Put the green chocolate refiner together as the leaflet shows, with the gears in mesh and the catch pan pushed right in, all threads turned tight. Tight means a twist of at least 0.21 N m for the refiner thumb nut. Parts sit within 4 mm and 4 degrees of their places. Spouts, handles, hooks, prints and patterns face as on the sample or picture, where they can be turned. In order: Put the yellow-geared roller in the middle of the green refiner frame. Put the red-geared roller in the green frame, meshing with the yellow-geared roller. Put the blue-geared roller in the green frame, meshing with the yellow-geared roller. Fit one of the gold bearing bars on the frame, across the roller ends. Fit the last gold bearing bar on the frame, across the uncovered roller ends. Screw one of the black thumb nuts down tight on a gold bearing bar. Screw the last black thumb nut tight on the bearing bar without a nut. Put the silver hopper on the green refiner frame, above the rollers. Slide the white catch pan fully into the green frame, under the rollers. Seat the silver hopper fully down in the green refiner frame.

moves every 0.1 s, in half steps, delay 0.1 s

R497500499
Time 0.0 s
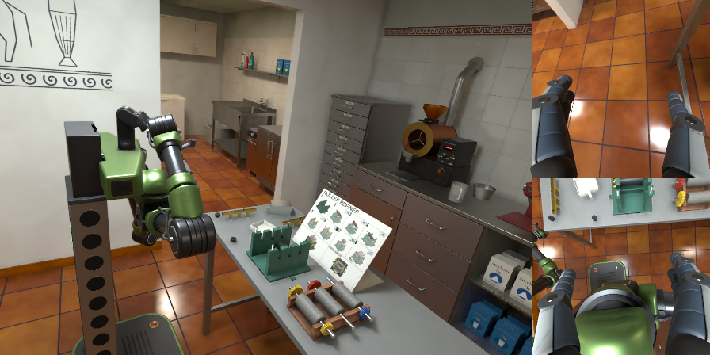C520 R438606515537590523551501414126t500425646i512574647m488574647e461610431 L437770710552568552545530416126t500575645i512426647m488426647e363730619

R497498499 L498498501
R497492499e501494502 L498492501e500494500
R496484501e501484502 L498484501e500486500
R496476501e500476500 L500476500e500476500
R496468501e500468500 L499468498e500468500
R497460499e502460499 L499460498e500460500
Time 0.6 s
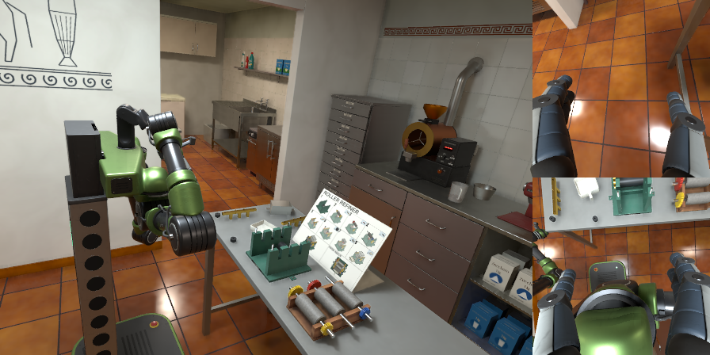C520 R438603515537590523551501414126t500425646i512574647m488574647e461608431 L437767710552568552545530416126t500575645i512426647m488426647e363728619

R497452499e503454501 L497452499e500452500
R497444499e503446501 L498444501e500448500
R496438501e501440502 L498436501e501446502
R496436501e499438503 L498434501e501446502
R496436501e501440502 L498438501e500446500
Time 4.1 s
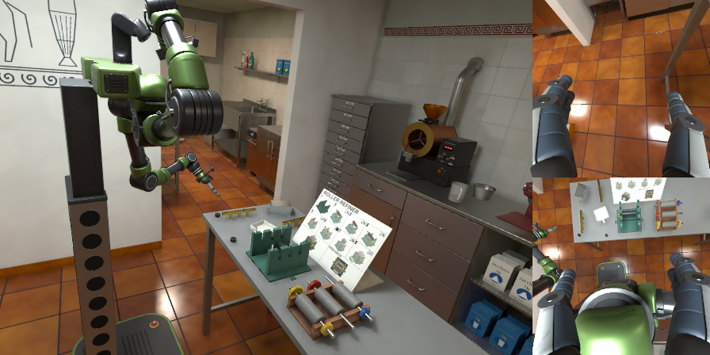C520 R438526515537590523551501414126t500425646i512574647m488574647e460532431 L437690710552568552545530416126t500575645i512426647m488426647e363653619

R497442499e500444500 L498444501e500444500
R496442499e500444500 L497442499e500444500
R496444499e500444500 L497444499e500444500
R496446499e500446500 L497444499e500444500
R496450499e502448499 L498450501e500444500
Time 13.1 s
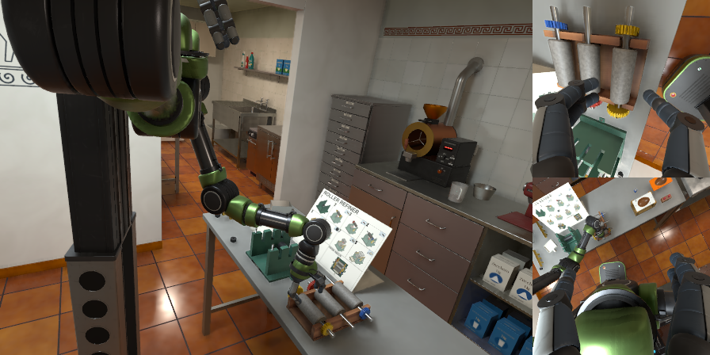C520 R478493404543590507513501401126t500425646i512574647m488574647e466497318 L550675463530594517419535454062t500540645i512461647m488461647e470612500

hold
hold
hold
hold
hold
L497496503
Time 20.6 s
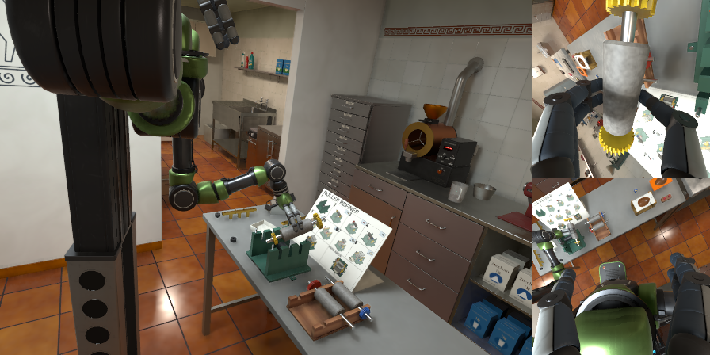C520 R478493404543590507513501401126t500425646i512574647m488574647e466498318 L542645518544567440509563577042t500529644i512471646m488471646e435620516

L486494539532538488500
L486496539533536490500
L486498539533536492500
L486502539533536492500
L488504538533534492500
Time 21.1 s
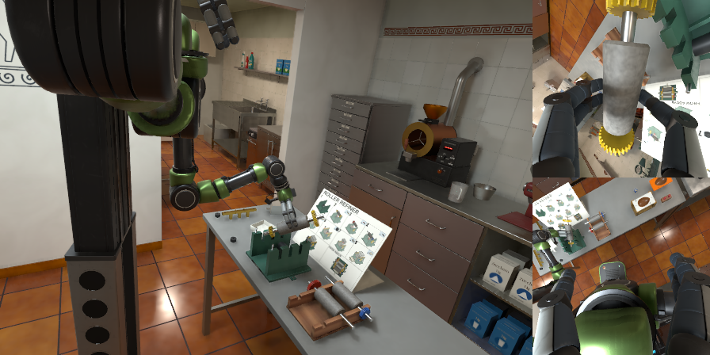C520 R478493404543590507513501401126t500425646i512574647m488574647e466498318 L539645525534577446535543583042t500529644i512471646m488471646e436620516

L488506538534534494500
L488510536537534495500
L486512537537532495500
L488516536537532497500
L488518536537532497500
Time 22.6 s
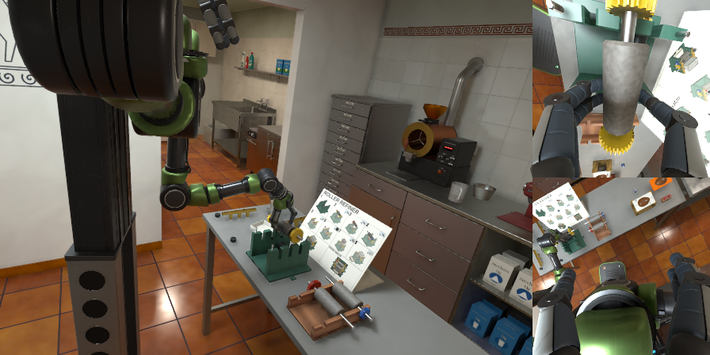C520 R478493405543590507513501401126t500425646i512574647m488574647e466498318 L533661547515599503584486552042t500529644i512471646m488471646e427620514

L494524506506504500500
L496512501502502499500
L498502501
hold
hold
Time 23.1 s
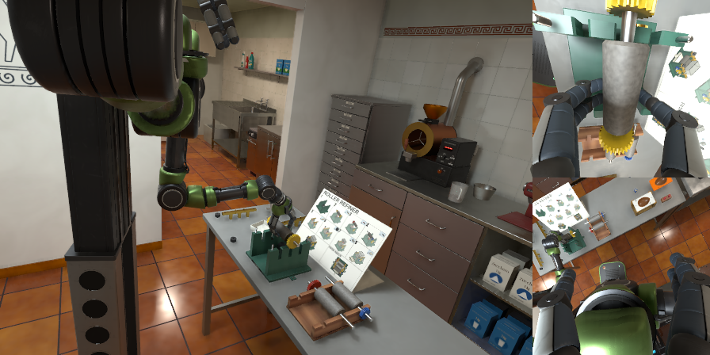C520 R478493405543590507513501401126t500425646i512574647m488574647e466498318 L533666549515598509586483548042t500529644i512471646m488471646e426619514

hold
L496506499
L494520500497502499500
L494534500
L494540502
L496544501
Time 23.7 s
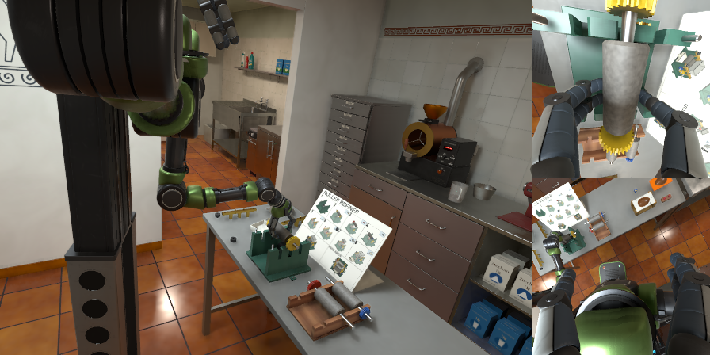C520 R478493404543590507513501401126t500425646i512574647m488574647e466498318 L532669549515599508586483548042t500529644i512471646m488471646e425619514

L496546501
L498546501
L496548499
L496542499
L496534499
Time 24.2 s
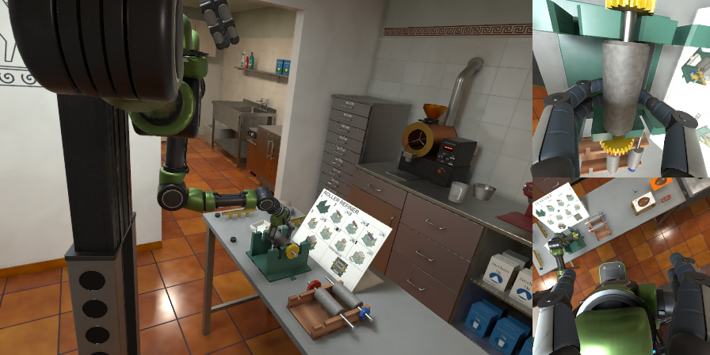C520 R478493405543590507513501401126t500425646i512574647m488574647e466498318 L533679549515599507586483548042t500529644i512471646m488471646e426619514

L496520499
hold
L496502499
hold
hold
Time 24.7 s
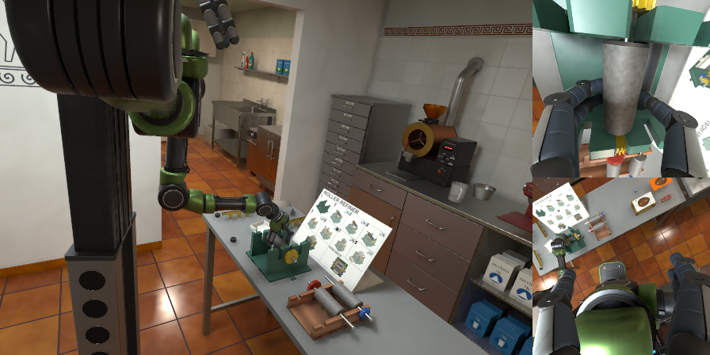C520 R478493405543590507513501401126t500425646i512574647m488574647e466498318 L533684549515599507586483548042t500529644i512471646m488471646e426619514

hold
L496498499t500483495i500515496m500515496
Lt500499500i500501500m500501500
Lt500501500i500499500m500499500
L496498501t500502500i500497500m500497500
Lt500502500i500496500m500496500
Lt500505500i500494500m500494500
Lt500506500
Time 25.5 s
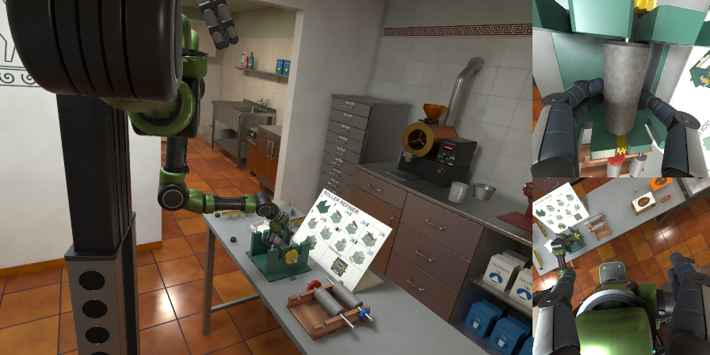C520 R478493404543590507513501401126t500425646i512574647m488574647e466498318 L532684549516599507586483547049t500533645i512468647m488468647e426619514

Lt500504500
Li500498500m500498500
hold
hold
L499498503
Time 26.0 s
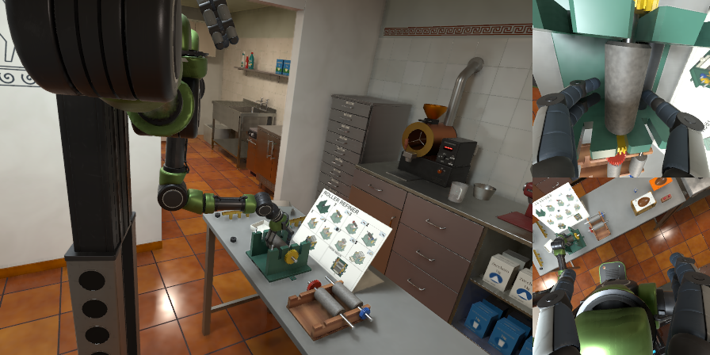C520 R477493404543590507513501401126t500425646i512574647m488574647e466498318 L532684549515599507586483547058t500538645i512463647m488463647e426619514

L496490501
L494476500
L491454499
L491430499
L497410491
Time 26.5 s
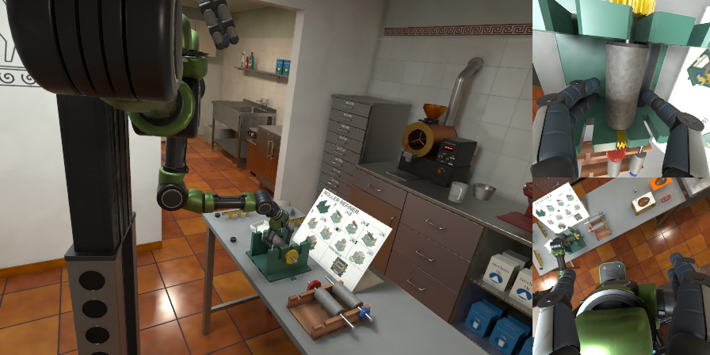C520 R478493404543590507513501401126t500425646i512574647m488574647e466498318 L532681549515599507586483547059t500538645i512463647m488463647e425619513

L504398477
L519408453t500502501i500498500m500498500
L539436424
L552466402
L562486390
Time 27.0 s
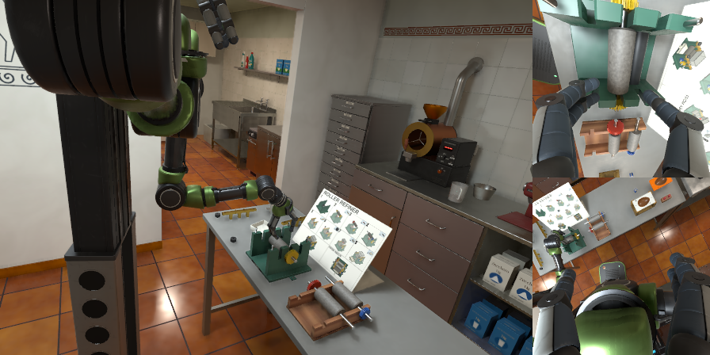C520 R477493404543590507513501401126t500425646i512574647m488574647e466498318 L534664542516598508586483547061t500540646i512462647m488462647e426619514

L565498385
L567504384500500500500
L564510383
L564514383
L564516383
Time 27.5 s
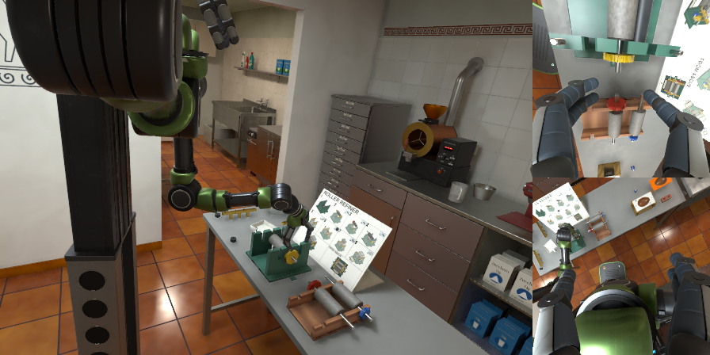C520 R478493404543590507513501401126t500425646i512574647m488574647e466498318 L547663519515599508586483547062t500540646i512461647m488461647e438620516

L565520385
L563524386
L562528388
L557530394
L551532405
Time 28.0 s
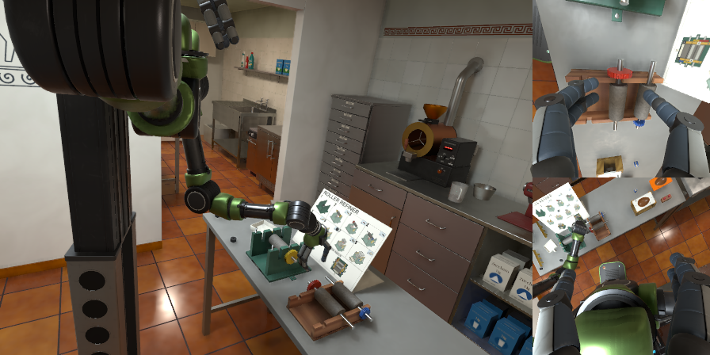C520 R478493404543590507513501401126t500425646i512574647m488574647e466498318 L561668495515599508586483547062t500540646i512461647m488461647e455617509

L540528424
L529522445
L517514466499498498500
L508506482
hold
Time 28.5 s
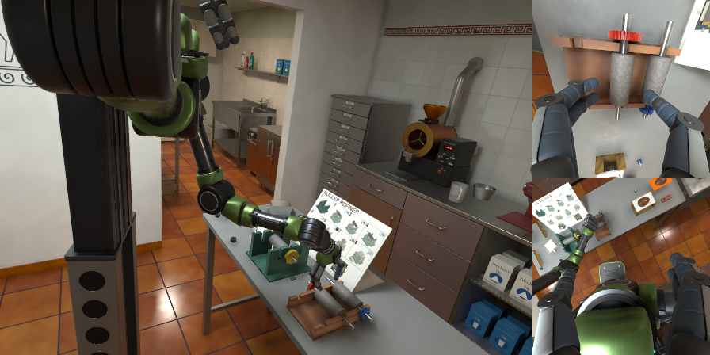C520 R478493404543590507513501401126t500425646i512574647m488574647e466498318 L569673480515599508586483548062t500540646i512461647m488461647e467613502

L500498500500500500500
hold
hold
L499514504
L502532506
L507554508
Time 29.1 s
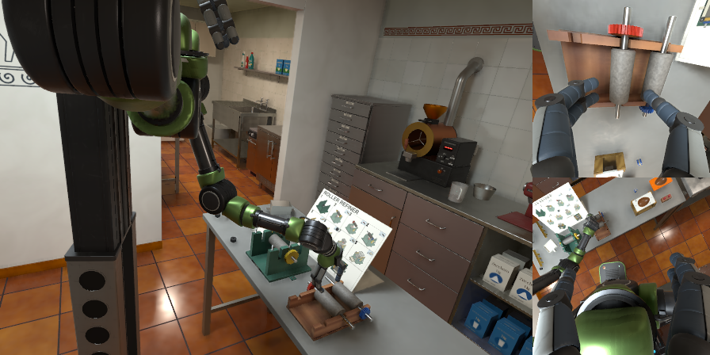C520 R478493404543590507513501401126t500425646i512574647m488574647e466498318 L570674479515598508586483548062t500540646i512461647m488461647e468612501

L510570509
L510578509
L510580509
L509566507
L505550507
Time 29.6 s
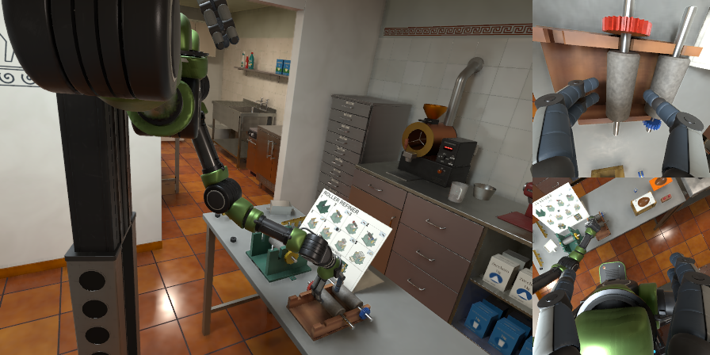C520 R478493404543590507513501401126t500425646i512574647m488574647e466498318 L572688480515598508586483548062t500540646i512461647m488461647e473610500

L501530504
L499516503t500496500i500504500m500504500
L499506503t500495500i500505500m500505500
L499504503t500495500i500505500m500505500
Lt500495500i500505500m500505500
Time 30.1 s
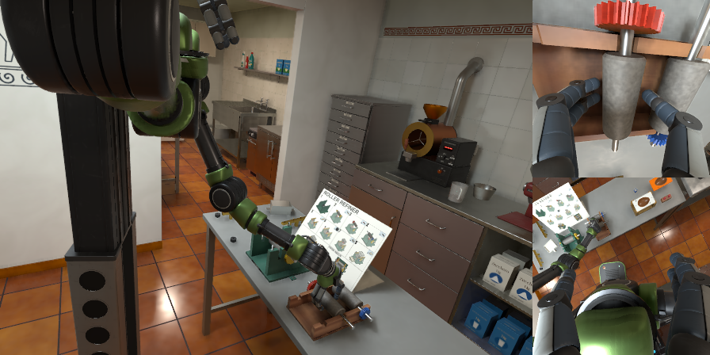C520 R478493404543590507513501401126t500425646i512574647m488574647e465498318 L573695481515598508586483548057t500537646i512464647m488464647e476608499

Lt500495500i500505500m500505500
Lt500494500i500505500m500505500
Lt500494500i500505500m500505500
Lt500498500i500501500m500501500
Lt500486496i500510498m500510498
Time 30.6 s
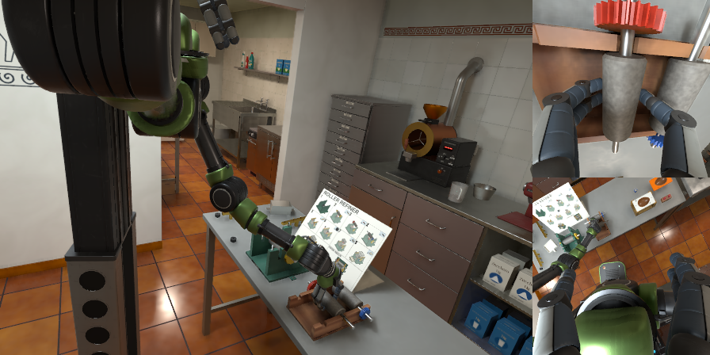C520 R478493404543590507513501401126t500425646i512574647m488574647e466498318 L573695481515598508586483548045t500531646i512469647m488469647e477608498

L498496501t500473490i500520494m500520494
L498490501t500465484i500528491m500528491
L498480501t500467485
L498470501t500467485i500529490m500529490
L496456499
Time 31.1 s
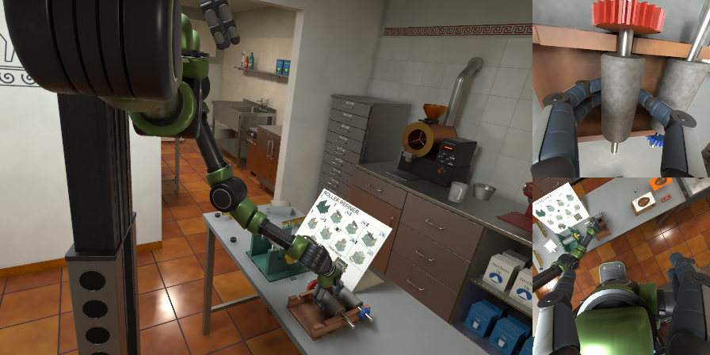C520 R478493404543590507513501401126t500425646i512574647m488574647e465498318 L574694481515599508586483548041t500527644i512470647m488470647e476608499

L496448499
L496448501
L498458501
L501472502
L499484503
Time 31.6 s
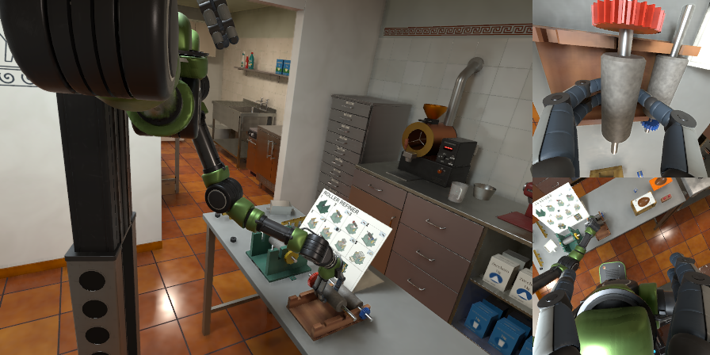C520 R478493404543590507513501401126t500425646i512574647m488574647e465498318 L573686481515598508586483548041t500527644i512470646m488470646e473610500

hold
L496494501
hold
hold
hold
